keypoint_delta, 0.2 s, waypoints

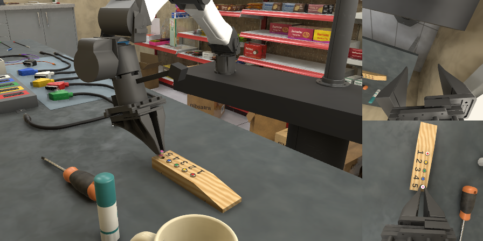R -40 278 540, 23 94 -24, -70 -1 -71, 8. L 429 121 472, -7 100 -5, 89 4 -46, 75. Camera 317, 0 38 92, 100 0 0

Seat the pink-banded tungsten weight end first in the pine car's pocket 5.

R501502500497499496504499503 L500500500500500500500500500
